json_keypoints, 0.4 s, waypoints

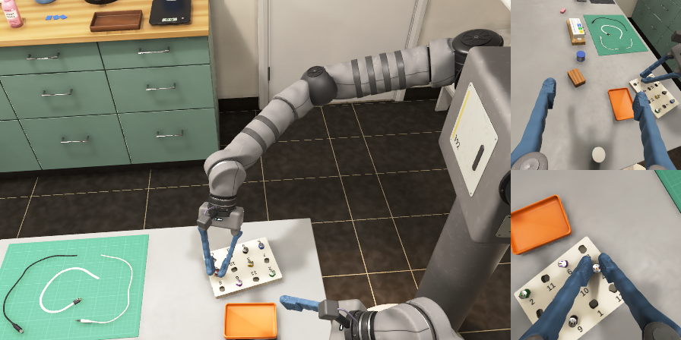R 637 104 39, 9 49 -86, 99 -17 1, 10. L 489 358 223, 80 -21 -57, -25 -97 0, 124. Camera 498 745 1028, 4 -70 -71, -100 -4 -2
{"right": {"points": [626.1, 44.3, 142.7, 622.2, 106.2, 38.9, 652.0, 100.9, 39.0]}, "left": {"points": [392.7, 382.9, 290.4, 470.6, 288.5, 222.5, 506.4, 428.0, 222.5]}}

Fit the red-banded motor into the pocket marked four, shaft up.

{"right": {"points": [626.1, 44.3, 138.0, 627.3, 105.3, 34.2, 647.0, 101.8, 34.3]}, "left": {"points": [392.8, 382.9, 290.5, 470.7, 288.6, 222.6, 506.5, 428.1, 222.5]}}
